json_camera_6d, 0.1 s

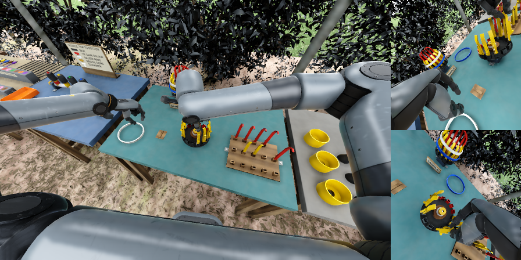R 15 -12 543, 6 83 55, 33 -54 78, 0, tips 17 39 123, 24 54 125, 6 45 63, -14 43 56. L -278 -50 626, 0 61 79, -64 61 -47, 10, tips 17 -27 124, 25 -65 125, 6 -44 75, -13 -40 66. Base. Camera 620, 0 -61 -79
{"right": {"position": [0.015, -0.012, 0.543], "rotation": [-0.943, -0.133, 0.305, 0.327, -0.539, 0.776], "gripper": 0.000, "thumb": [0.017, 0.039, 0.123], "index": [0.024, 0.054, 0.125], "middle": [0.006, 0.045, 0.063], "ring": [-0.014, 0.043, 0.056]}, "left": {"position": [-0.278, -0.050, 0.626], "rotation": [0.769, 0.504, -0.394, -0.640, 0.608, -0.470], "gripper": 0.010, "thumb": [0.017, -0.027, 0.124], "index": [0.025, -0.065, 0.125], "middle": [0.006, -0.044, 0.075], "ring": [-0.013, -0.040, 0.066]}, "base": [0.000, 0.000, 0.000]}

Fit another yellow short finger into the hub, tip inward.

{"right": {"position": [0.015, -0.009, 0.546], "rotation": [-0.943, -0.133, 0.304, 0.326, -0.539, 0.776], "gripper": 0.000, "thumb": [0.019, 0.046, 0.121], "index": [0.023, 0.046, 0.121], "middle": [0.006, 0.045, 0.063], "ring": [-0.013, 0.043, 0.056]}, "left": {"position": [-0.278, -0.050, 0.626], "rotation": [0.769, 0.504, -0.394, -0.640, 0.608, -0.470], "gripper": 0.010, "thumb": [0.017, -0.027, 0.124], "index": [0.025, -0.065, 0.125], "middle": [0.006, -0.044, 0.074], "ring": [-0.013, -0.040, 0.066]}, "base": [0.000, 0.000, 0.000]}
